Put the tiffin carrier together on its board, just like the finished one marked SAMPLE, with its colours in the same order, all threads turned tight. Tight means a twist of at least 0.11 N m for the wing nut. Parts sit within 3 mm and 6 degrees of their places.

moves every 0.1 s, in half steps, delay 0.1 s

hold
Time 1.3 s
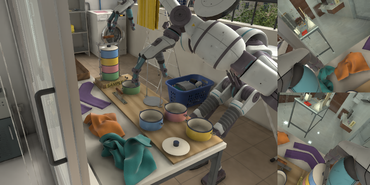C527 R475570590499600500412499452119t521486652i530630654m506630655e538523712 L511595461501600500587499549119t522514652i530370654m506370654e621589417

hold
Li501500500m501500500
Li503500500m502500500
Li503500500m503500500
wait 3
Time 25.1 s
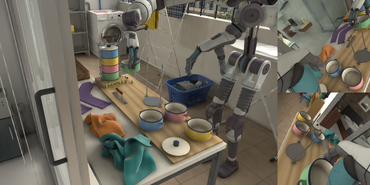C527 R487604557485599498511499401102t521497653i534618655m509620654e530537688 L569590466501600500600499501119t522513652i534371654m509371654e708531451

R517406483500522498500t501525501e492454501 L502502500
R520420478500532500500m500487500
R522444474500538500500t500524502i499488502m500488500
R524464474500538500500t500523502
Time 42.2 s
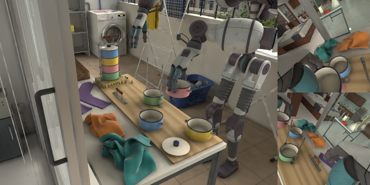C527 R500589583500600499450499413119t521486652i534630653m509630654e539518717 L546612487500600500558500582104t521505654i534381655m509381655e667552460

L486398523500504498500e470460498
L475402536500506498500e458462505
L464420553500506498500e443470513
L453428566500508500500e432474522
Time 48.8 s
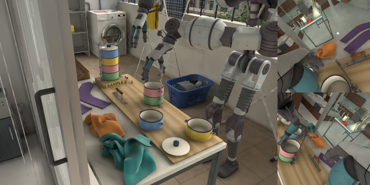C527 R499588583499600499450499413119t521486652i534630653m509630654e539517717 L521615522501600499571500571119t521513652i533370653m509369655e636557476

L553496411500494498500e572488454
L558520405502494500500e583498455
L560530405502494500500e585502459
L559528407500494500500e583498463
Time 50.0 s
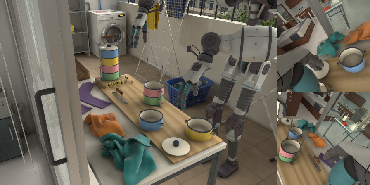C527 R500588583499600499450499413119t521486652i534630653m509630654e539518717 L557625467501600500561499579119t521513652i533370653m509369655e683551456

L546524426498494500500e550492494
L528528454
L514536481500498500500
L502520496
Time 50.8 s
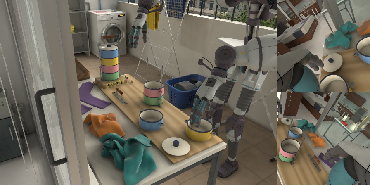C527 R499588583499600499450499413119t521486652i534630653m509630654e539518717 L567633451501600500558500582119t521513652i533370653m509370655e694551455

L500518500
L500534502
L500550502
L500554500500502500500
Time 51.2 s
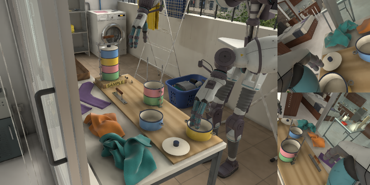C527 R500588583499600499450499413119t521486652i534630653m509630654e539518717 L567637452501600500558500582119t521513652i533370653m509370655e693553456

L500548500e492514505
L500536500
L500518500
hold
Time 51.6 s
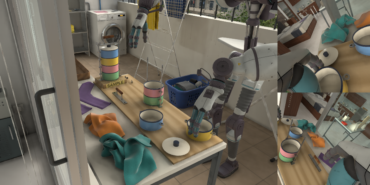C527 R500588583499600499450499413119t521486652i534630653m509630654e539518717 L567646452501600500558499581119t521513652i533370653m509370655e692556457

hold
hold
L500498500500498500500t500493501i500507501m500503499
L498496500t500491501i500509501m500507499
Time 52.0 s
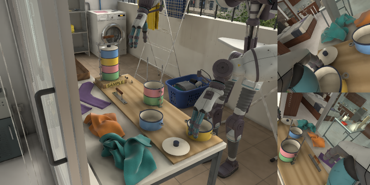C527 R500588583499600499450499413119t521486652i534630653m509630654e539518717 L567647452501600500558500581119t521513652i533370653m509370655e692557457

Li500508501m500509500
L500500500t500494500i501506500
Lt500499500i500501500m500506500
Lt500494501i500503501m500502500
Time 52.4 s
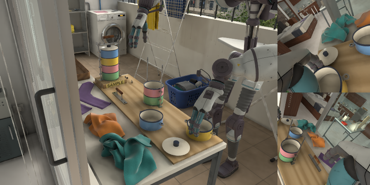C527 R500588583499600499450499413119t521486652i534630653m509630654e539518717 L567647452501600500558500582105t521505653i534379654m509378654e692557457

Lt500484502i499507501m500506500
Lt501474502i499512502m500510500
Lt501473502i499513502m500512501
L500498498t501474501i499514501m500513500
L500480500t501475501
L500456500t501474501
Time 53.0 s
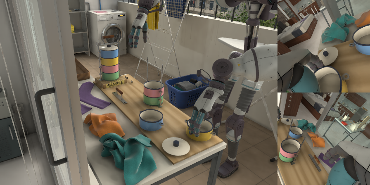C527 R500588583499600499450499413119t521486652i534630653m509630654e539518717 L567647452501600500558500582102t521502653i534380654m509379655e692557457

L500422500i499514502
L500400502e511458487
L497388508t501476501i499513502m500512500e507454487
L491388515500502500500e499458488
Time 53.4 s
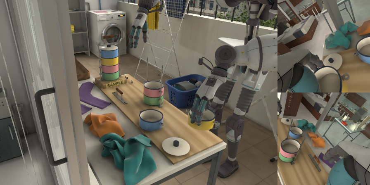C527 R500588583499600499450499413119t521486652i534630653m509630654e539518717 L567630452500600500557500582102t521502653i534380655m509379654e694551455

L482396530500504498500e487466491
L474404544500506498500e471474494
L459410562500508500500e456480500
L454426574500508498500e444486503
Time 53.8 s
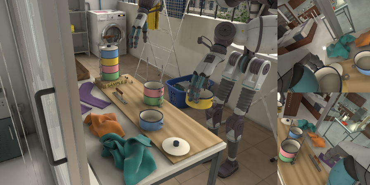C527 R500588583499600499450499413119t521486652i534630653m509630654e539518717 L563608459500600499560501580102t522502653i534380655m509379654e692544453

L449438582500508498500e432490508
L447442585500508500500e429492510
L447444585500510500500e427492512
L449448584500510498500e423490514
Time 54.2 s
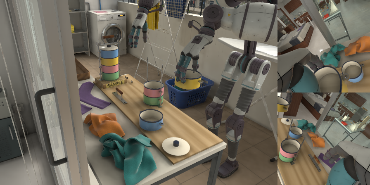C527 R499588583499600499450499413119t521486652i534630653m509630654e539517717 L552595476500600499565501576102t522502653i534380655m509380654e679541454

L447444585500510500500e421488519
L445442587502510500500e420486523
L447446587502510500500e420484525
L447448585500508500500e418482529
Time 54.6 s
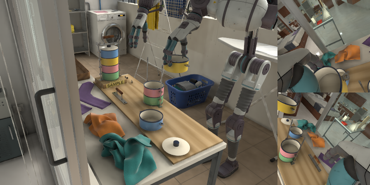C527 R500588583499600499450499413119t521486652i534630653m509630654e539517717 L540584493501600500570500571102t522502653i534380655m509380654e663539458

L447448585500508500500e418482531
L447446587500510500500e419480535
L449454586500510500500e421482539
L449466582500510500500e427484540
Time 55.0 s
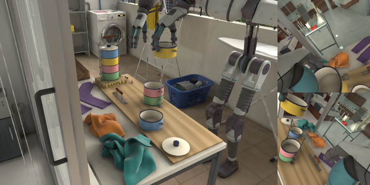C527 R500588583500600499450499413119t521486652i534630653m509630654e539518717 L527572513501600500575500566102t522502653i534380655m509379654e642535466

L459504568500508500500
L470546549
L484582525
L493592507500502502500e502544506
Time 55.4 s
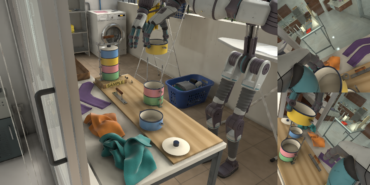C527 R500589583500600499450499413119t521486652i534630653m509630654e539517717 L521577524501600499577499563102t522502653i534380655m509380654e634536472

L500580500e510536501
L502554498e508526501
L502524500e506512502
hold
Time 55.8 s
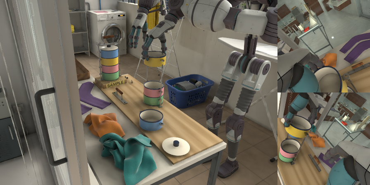C527 R500588583499600499450499413119t521486652i534630653m509630654e539518717 L520591524501600499578500563102t522502653i534380655m509379654e634544473

hold
hold
hold
hold
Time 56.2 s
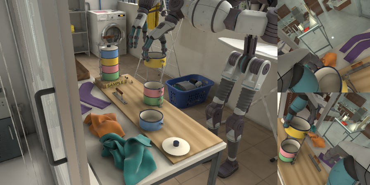C527 R500588583499600499450499413119t521486652i534630653m509630654e539517717 L520592524500600499578500563102t522502653i534380655m509380654e635544473

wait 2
L500502500
L498504498502500500500
L498508498
L498508498
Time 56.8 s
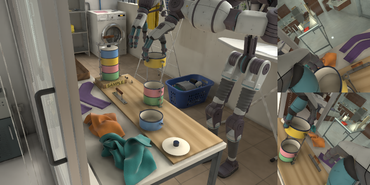C527 R500588583499600499450499413119t521486652i534630653m509630654e539517717 L520593524500600500578499563102t522502653i534380655m509379654e635545473

L500508500
L500508500
L500508500
L500510498
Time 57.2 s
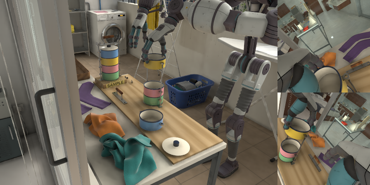C527 R500588583499600499450499413119t521486652i534630653m509630654e539517717 L520594524501600500578499563102t522502653i534380655m509380654e635546473

L500508498
L500508500t500476501i498514501m501512500
L500506500
hold
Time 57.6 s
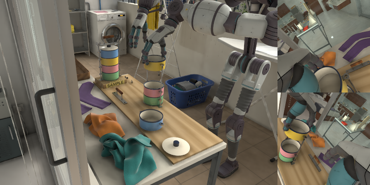C527 R500588583499600499450499413119t521486652i534630653m509630654e539517717 L520596524501600500578499563102t522502653i534380655m509380654e635547473

hold
Lt500477501i498512502m501511500
L500506500
L500522500t500478501
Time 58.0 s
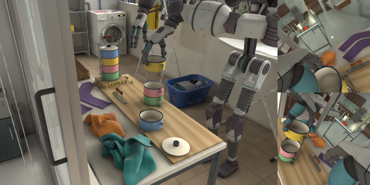C527 R500588583499600499450499413119t521486652i534630653m509630654e539517717 L520597524500600500578499563102t521502653i534380654m509380654e635547473

L500542500t500477501
L500562500e502524506
L500574500e504528506
L500576500e505532508
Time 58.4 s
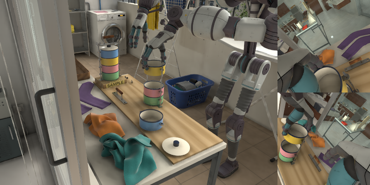C527 R500589583499600499450499413119t521486652i534630653m509630654e539518717 L520607524501600500578499563102t521503653i533380655m509380654e636552474

L500566500500500500500e505530508
L500546500
L500532500
L500522500
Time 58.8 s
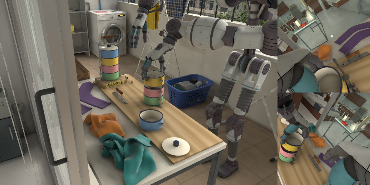C527 R500588583499600499450499413119t521486652i534630653m509630654e539518717 L520619524501600500578499563102t521503653i533380655m509380654e637556476

L500514500
L500506500
hold
hold
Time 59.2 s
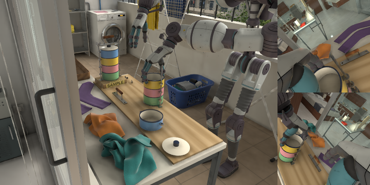C527 R500588583499600499450499413119t521486652i534630653m509630654e539518717 L520622524501600500578499563102t521503653i533380655m509380654e637558476

hold
Lt500487501i499507501m501506500
Lt500499500i500501500m500501500
Lt500501500i500499500m500499500
hold
L500502500i500499500m500499500
L500498500t500500501m500499500
L500482500t500504500i499500501m500495500
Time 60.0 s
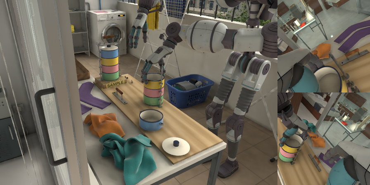C527 R500589583499600499450499413119t521486652i534630653m509630654e539518717 L520622524501600500578499563107t521505653i534378654m509378654e637558476

L500458500t501508499i500492499m500491500
L500428500t501508498m500493500e495464490
L502408500t500504499i500496499m500497500e493452487
L499396492i500499500e493448487
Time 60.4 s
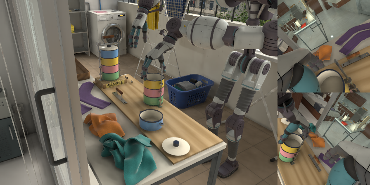C527 R500588583499600499450499413119t521486652i534630653m509630654e539518717 L520614524501600500578499563119t522512652i534371654m509370654e637555475

L499400482500498498500e497450486
L495408458500496498500e505452484
L492426432500494498500e512458481
L493456410500490500500e522472478
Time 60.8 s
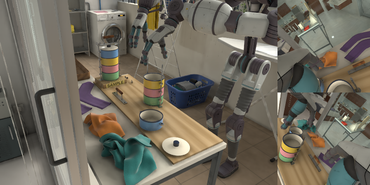C527 R500588583499600499450499413119t521486652i534630653m509630654e539517717 L520593520501600500577500564119t521514652i534370654m509369654e636544472

L490478399500488500500e524484480
L487492393500488500500e527490482
L487502393500490500500e523494484
L489512395498490500500e523498486
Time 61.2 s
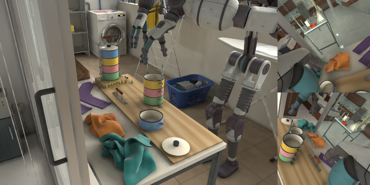C527 R500588583499600499450499413119t521486652i534630653m509630654e539518717 L518587497501600501571499570119t521514652i534370654m509369654e642540467

L489522397498488502500e519502490
L488538407498488502500
L491560416498490502500
L493586438
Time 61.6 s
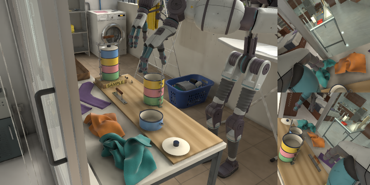C527 R500588583499600499450499413119t521486652i534630653m509630654e539517717 L516593476501600500566499575119t521514652i534370654m509369654e645542466

L495598460498496502500e506540505
L497606482e501542510
L500608496e501544514
L500606502e499546516
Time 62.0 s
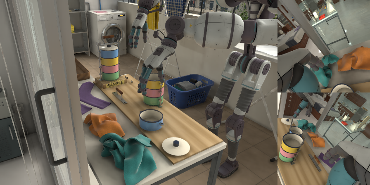C527 R500589583499600499450499413119t521486652i534630653m509630654e539518717 L515610468501600500564499577119t521514652i534370654m509369654e645548467

L500598502e497544518
L500580502500500500500e497536514
L500552500e499524510
L500526502e500512504
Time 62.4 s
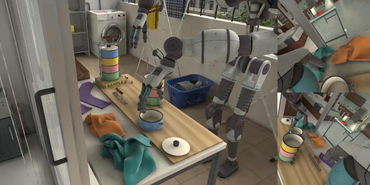C527 R500588583499600499450499413119t521486652i534630653m509630654e539518717 L515630468501600500564499577119t521514652i534370654m509369654e645556471

hold
hold
L500500500
hold
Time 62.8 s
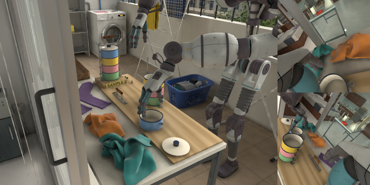C527 R500588583499600499450499413119t521486652i534630653m509630654e539518717 L515633469501600500564500577119t521514652i534370654m509369654e645558471

L500512500
L500526500
L500544502500498500500
L498554502
